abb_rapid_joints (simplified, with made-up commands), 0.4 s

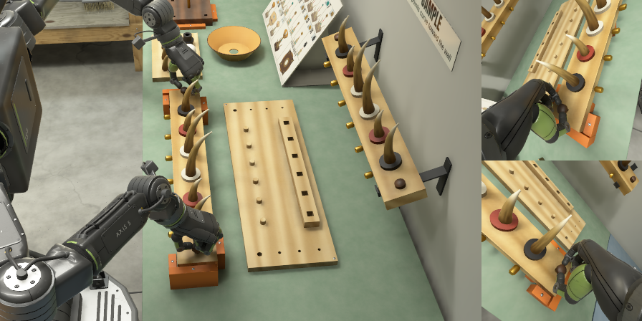R joints 89 69 -96 123 61 -64 51, 442 -260 60, -10 -5 -99, 98 17 -10, 8, tips 18 32 106, 18 65 107, 6 45 62, -10 43 56, -22 42 51. L joints 110 72 -120 112 92 -47 -2, 444 291 62, -7 8 -99, -76 64 11, 7, tips 17 -33 106, 18 -65 107, 6 -45 63, -10 -43 56, -22 -42 51. Torso joints 400. Base. Camera 420 -1076 1089, 10 72 -69, 99 -12 2
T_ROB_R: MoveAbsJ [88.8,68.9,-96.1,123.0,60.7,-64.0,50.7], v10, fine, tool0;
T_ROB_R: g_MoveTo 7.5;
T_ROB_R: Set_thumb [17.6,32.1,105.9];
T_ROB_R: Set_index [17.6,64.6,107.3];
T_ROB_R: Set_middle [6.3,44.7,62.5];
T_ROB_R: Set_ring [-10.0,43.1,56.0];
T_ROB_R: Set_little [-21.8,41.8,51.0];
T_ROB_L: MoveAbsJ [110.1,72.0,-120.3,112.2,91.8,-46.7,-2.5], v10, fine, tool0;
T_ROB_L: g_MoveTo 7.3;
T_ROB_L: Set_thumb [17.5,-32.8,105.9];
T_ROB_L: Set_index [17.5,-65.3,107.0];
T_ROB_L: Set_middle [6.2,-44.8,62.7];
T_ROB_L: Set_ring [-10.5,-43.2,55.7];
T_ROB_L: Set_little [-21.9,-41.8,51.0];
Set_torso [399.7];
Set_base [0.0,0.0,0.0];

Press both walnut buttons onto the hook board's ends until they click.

T_ROB_R: MoveAbsJ [87.8,67.9,-96.6,121.7,60.6,-63.8,50.6], v20, fine, tool0;
T_ROB_R: g_MoveTo 0.0;
T_ROB_R: Set_thumb [17.8,35.7,104.3];
T_ROB_R: Set_index [17.8,60.5,105.5];
T_ROB_R: Set_middle [6.3,44.7,62.4];
T_ROB_R: Set_ring [-10.1,43.3,55.7];
T_ROB_R: Set_little [-21.2,41.0,51.2];
T_ROB_L: MoveAbsJ [108.9,70.7,-120.7,111.5,90.6,-46.6,-1.5], v30, fine, tool0;
T_ROB_L: g_MoveTo 0.0;
T_ROB_L: Set_thumb [17.7,-35.9,104.5];
T_ROB_L: Set_index [18.2,-62.7,105.6];
T_ROB_L: Set_middle [6.3,-44.6,62.5];
T_ROB_L: Set_ring [-10.7,-43.6,55.4];
T_ROB_L: Set_little [-21.5,-41.7,51.1];
Set_base [0.1,0.0,0.0];
